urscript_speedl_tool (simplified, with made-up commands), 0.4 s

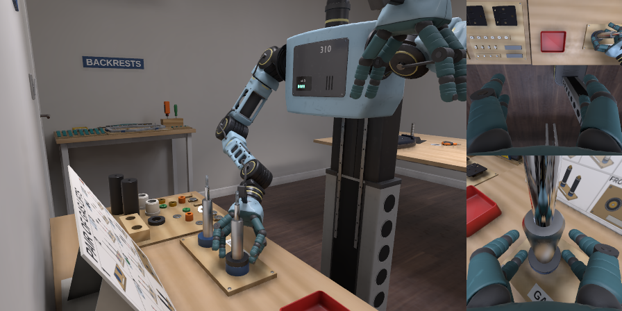R 5 362 643, -26 60 -76, -95 0 32, 72, tips 19 -44 131, 19 44 131, -19 37 131, -19 -36 132. L 242 4 447, 0 100 0, -51 0 86, 112, tips 19 66 131, 19 -66 131, -19 -66 131, -19 66 131. Base. Camera 416, 0 21 98, 100 0 0

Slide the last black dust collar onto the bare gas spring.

right: speedl(in_tool([0.000, 0.000, -0.030, 0.00, 0.00, 0.00]), a=5)
right: rq_move(95)
right: set_thumb([0.000, 0.000, 0.000])
right: set_index([0.000, 0.000, 0.000])
right: set_middle([0.000, 0.016, 0.000])
right: set_ring([0.000, -0.015, -0.002])
left: speedl(in_tool([0.000, 0.000, 0.000, 0.00, 0.00, 0.00]), a=5)
left: rq_move(0)
left: set_thumb([0.000, 0.000, 0.000])
left: set_index([0.000, 0.000, 0.000])
left: set_middle([0.000, 0.000, 0.000])
left: set_ring([0.000, 0.000, 0.000])
set_base([0.000, 0.000, 0.000])
